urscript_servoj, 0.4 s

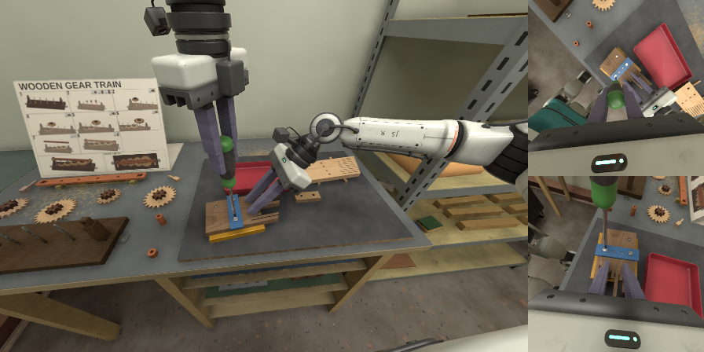R joints 93 48 -96 103 -61 54 -46, 457 -58 62, 0 65 -76, 100 1 0, 30. L joints 134 5 -109 77 135 -89 115, 426 -10 233, 0 0 -100, 78 -62 0, 31. Torso joints 308. Base. Camera 151 -19 425, 74 -17 -65, -23 -97 0
servoj([1.6217, 0.8424, -1.6833, 1.8027, -1.0641, 0.9405, -0.8035]) # right
rq_move(195) # right
servoj([2.3323, 0.0947, -1.9070, 1.3380, 2.3580, -1.5561, 2.0012]) # left
rq_move(194) # left
set_torso([0.308])
set_base([0.000, 0.000, 0.0000])

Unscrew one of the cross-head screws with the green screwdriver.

servoj([1.6131, 0.8336, -1.6941, 1.7978, -1.0781, 0.9333, -0.8026]) # right
servoj([2.2283, 0.1174, -1.7613, 1.3285, 2.2268, -1.6402, 1.1322]) # left
rq_move(255) # left
set_torso([0.307])
set_base([0.000, 0.000, 0.0001])
